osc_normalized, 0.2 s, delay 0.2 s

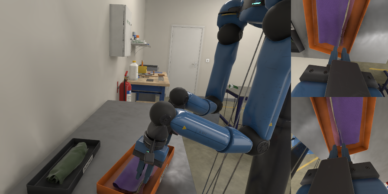R 384 63 81, 20 -5 -98, 94 -28 21, 16. L 452 286 80, 21 -6 -98, -94 28 -21, 16. Base. Camera 425 793 469, 6 -97 -24, -100 -8 5

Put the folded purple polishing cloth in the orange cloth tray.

[-0.009, -0.012, 0.080, -0.020, -0.053, 0.000, -0.07, -0.008, -0.002, 0.083, -0.011, -0.043, 0.000, -0.06, 0.000, 0.000, 0.000]
